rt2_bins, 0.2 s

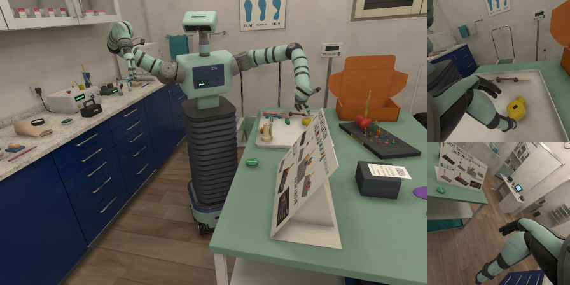R 392 -401 396, 0 0 -100, 100 0 0, 81, tips 13 -10 103, 18 89 104, 3 90 105. L 411 450 97, -5 49 -87, 99 12 0, 56, tips 13 -5 105, 18 -74 105, 3 -74 106. Base. Camera 1611 -334 600, -88 19 -44, 25 97 -8

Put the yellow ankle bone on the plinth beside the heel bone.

0 128 128 128 128 128 128 0 128 128 128 128 128 128 128 128 128 123 123 122 129 128 145 75 128 128 128 128 128 128 128 128 128 128 128 128
